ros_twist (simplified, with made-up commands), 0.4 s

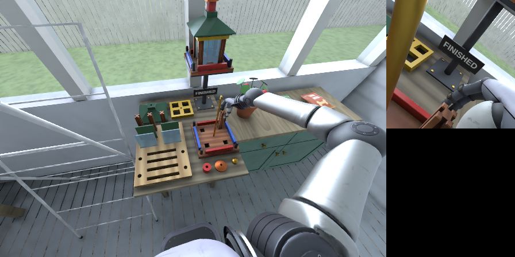R 573 -304 934, 2 28 -96, 100 -10 -1, 32, tips 13 16 105, 20 61 106, 6 62 105, -8 34 54. Base. Head -15 51. Camera 124 -23 1440, 61 -17 -78, -27 -96 0

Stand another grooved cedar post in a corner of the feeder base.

twist: {linear: {x: 0.001, y: -0.024, z: 0.116}, angular: {x: -0.02, y: -0.02, z: 0.00}}
gripper: {position: 0.032}
thumb: {thumb_x: 0.000, thumb_y: 0.000, thumb_z: 0.000}
index: {index_x: 0.000, index_y: 0.000, index_z: 0.000}
middle: {middle_x: 0.000, middle_y: 0.000, middle_z: 0.000}
ring: {ring_x: 0.000, ring_y: 0.000, ring_z: 0.003}
cmd_vel: {linear: {x: 0.000, y: 0.000}, angular: {z: 0.000}}
head: {pan: 0.00, tilt: 0.00}
